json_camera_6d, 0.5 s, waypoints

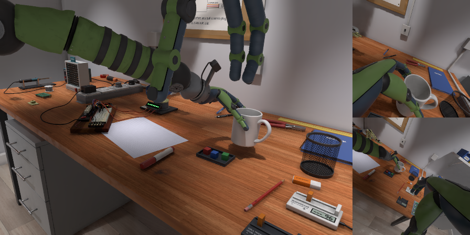R 32 -39 252, -3 94 33, 67 -23 71, 118, tips 15 -28 141, 23 110 144, 6 110 144. L 197 8 738, 73 68 6, -23 32 -92, 83, tips 14 8 144, 23 -90 144, 6 -90 144. Camera 1110, 2 -94 -33
{"right": {"position": [0.032, -0.039, 0.252], "rotation": [-0.746, -0.241, 0.621, 0.666, -0.233, 0.709], "gripper": 0.118, "thumb": [0.015, -0.028, 0.141], "index": [0.023, 0.110, 0.144], "middle": [0.006, 0.110, 0.144]}, "left": {"position": [0.197, 0.008, 0.738], "rotation": [0.645, -0.656, -0.392, -0.232, 0.321, -0.918], "gripper": 0.083, "thumb": [0.014, 0.008, 0.144], "index": [0.023, -0.090, 0.144], "middle": [0.006, -0.090, 0.144]}}

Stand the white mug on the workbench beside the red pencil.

{"right": {"position": [0.031, -0.039, 0.252], "rotation": [-0.746, -0.239, 0.622, 0.666, -0.235, 0.708], "gripper": 0.118, "thumb": [0.015, -0.028, 0.141], "index": [0.023, 0.110, 0.144], "middle": [0.006, 0.110, 0.144]}, "left": {"position": [0.143, 0.038, 0.640], "rotation": [0.571, -0.595, -0.566, -0.513, 0.280, -0.812], "gripper": 0.068, "thumb": [0.017, -0.015, 0.148], "index": [0.021, -0.069, 0.141], "middle": [0.006, -0.079, 0.142]}}
